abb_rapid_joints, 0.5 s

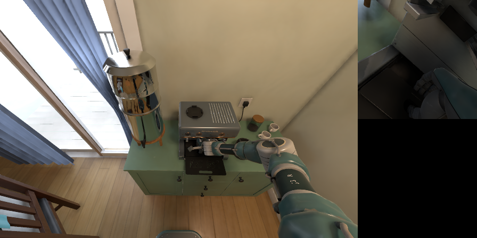R joints 61 28 -116 63 18 -27 93, 601 -142 799, 1 0 -100, 100 10 1, 32, tips 15 23 124, 20 71 126, 3 69 126, -13 68 122, -27 66 109. Torso joints 886. Base. Head 0 47. Camera 134 -4 1607, 68 0 -73, 0 -100 0
MoveAbsJ [60.8,27.8,-116.2,62.8,18.4,-26.5,92.8], vmax, fine, tool0;
g_MoveTo 31.7;
Set_thumb [15.4,23.0,124.0];
Set_index [20.3,70.5,126.0];
Set_middle [3.5,68.9,126.3];
Set_ring [-12.7,67.7,122.1];
Set_little [-27.1,66.0,109.3];
Set_torso [885.7];
Set_base [0.0,0.0,0.0];
Set_head [0.1,47.0];

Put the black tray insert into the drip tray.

MoveAbsJ [61.1,29.5,-115.3,66.3,16.8,-28.4,93.4], vmax, fine, tool0;
g_MoveTo 31.5;
Set_thumb [15.4,23.3,124.0];
Set_index [20.3,70.1,125.0];
Set_middle [3.5,70.2,125.3];
Set_ring [-12.7,70.3,122.1];
Set_little [-27.1,71.5,109.3];
Set_base [-0.1,0.0,0.0];
